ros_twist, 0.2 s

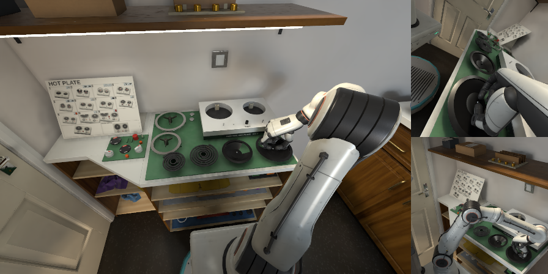R 490 -253 17, -2 -4 -100, 25 97 -4, 4, tips 24 48 155, 26 85 157, 9 62 105, -14 57 94, -30 56 85. Base. Head -7 46. Camera 21 145 631, 69 -8 -72, -12 -99 0

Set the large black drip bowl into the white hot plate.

twist: {linear: {x: 0.000, y: 0.001, z: -0.027}, angular: {x: 0.00, y: 0.00, z: 0.00}}
gripper: {position: 0.004}
thumb: {thumb_x: 0.000, thumb_y: 0.000, thumb_z: 0.000}
index: {index_x: 0.000, index_y: 0.000, index_z: 0.000}
middle: {middle_x: 0.000, middle_y: 0.000, middle_z: 0.000}
ring: {ring_x: 0.000, ring_y: 0.000, ring_z: 0.000}
little: {little_x: 0.000, little_y: 0.000, little_z: 0.000}
cmd_vel: {linear: {x: 0.000, y: 0.000}, angular: {z: 0.00}}
head: {pan: 0.00, tilt: 0.00}
